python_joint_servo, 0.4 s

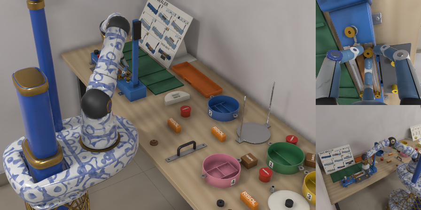R joints -42 55 32 74 -39 66 -57, 373 463 74, 11 -13 -99, -74 65 -17, 23, tips 0 -20 147, 17 10 146, -17 9 146. Torso joints 528. Base. Camera -443 -1284 1245, 42 70 -58, 86 -51 0
arm.servo_j([-0.728, 0.955, 0.559, 1.286, -0.672, 1.151, -0.996])
arm.gripper.move(0.023)
arm.move_thumb(0.000, -0.020, 0.147)
arm.move_index(0.017, 0.010, 0.146)
arm.move_middle(-0.017, 0.009, 0.146)
torso.move(0.528)
base.move(0.000, 0.000, 0.000)

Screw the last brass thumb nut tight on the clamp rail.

arm.servo_j([-0.736, 0.951, 0.540, 1.285, -0.650, 1.143, -0.903])
arm.gripper.move(0.014)
arm.move_thumb(0.000, -0.016, 0.147)
arm.move_index(0.012, 0.007, 0.146)
arm.move_middle(-0.012, 0.007, 0.146)
